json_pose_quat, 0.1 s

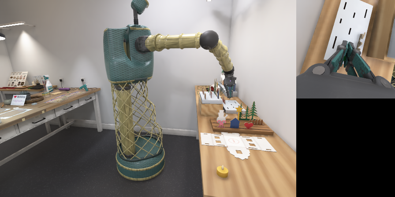R 668 -557 81, -26 -41 -88, -85 53 0, 2. Base. Camera -343 -1543 434, 28 92 -27, 95 -31 -5
{"arm": {"position": [0.668, -0.557, 0.081], "rotation": [0.218, 0.471, -0.846, 0.121], "gripper": 0.002}, "base": [0.000, 0.000, 0.000]}

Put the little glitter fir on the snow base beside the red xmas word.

{"arm": {"position": [0.668, -0.555, 0.076], "gripper": 0.000}}
